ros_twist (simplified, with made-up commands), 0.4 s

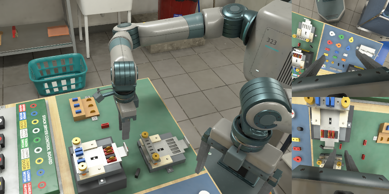R 624 -300 119, 0 0 -100, -50 -86 0, 34. L 682 92 294, 0 0 -100, 0 100 0, 128. Base. Camera 1069 154 845, -58 -48 -66, -67 74 5

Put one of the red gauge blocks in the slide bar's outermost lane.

right_twist: {linear: {x: 0.003, y: -0.003, z: -0.121}, angular: {x: 0.00, y: 0.01, z: 0.00}}
right_gripper: {position: 0.021}
left_twist: {linear: {x: 0.000, y: 0.000, z: 0.000}, angular: {x: 0.00, y: 0.00, z: 0.00}}
left_gripper: {position: 0.128}
cmd_vel: {linear: {x: 0.000, y: 0.000}, angular: {z: 0.000}}
